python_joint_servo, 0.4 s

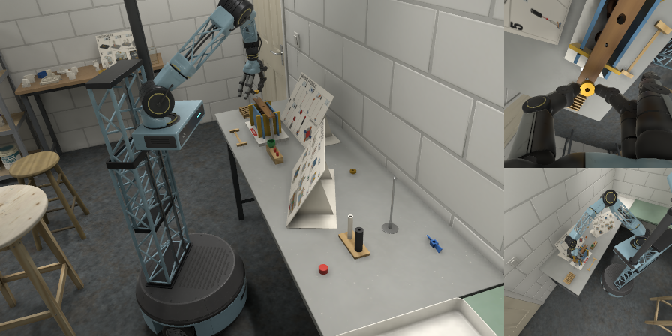R joints -32 51 51 97 -46 55 -132, 341 642 213, -1 0 -100, -62 -79 0, 24, tips 0 -26 175, 30 102 174, 0 21 178, -30 95 176. Torso joints 643. Base. Camera 855 -1483 1034, -23 82 -52, 97 21 -11
arm.servo_j([-0.562, 0.889, 0.883, 1.690, -0.804, 0.966, -2.296])
arm.gripper.move(0.024)
arm.move_thumb(0.000, -0.026, 0.175)
arm.move_index(0.030, 0.102, 0.174)
arm.move_middle(0.000, 0.021, 0.178)
arm.move_ring(-0.030, 0.095, 0.176)
torso.move(0.643)
base.move(0.000, 0.000, 0.000)

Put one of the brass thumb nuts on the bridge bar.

arm.servo_j([-0.561, 0.904, 0.878, 1.689, -0.810, 0.951, -2.298])
arm.gripper.move(0.009)
arm.move_thumb(0.000, -0.016, 0.172)
arm.move_index(0.030, 0.108, 0.169)
arm.move_middle(0.000, 0.004, 0.171)
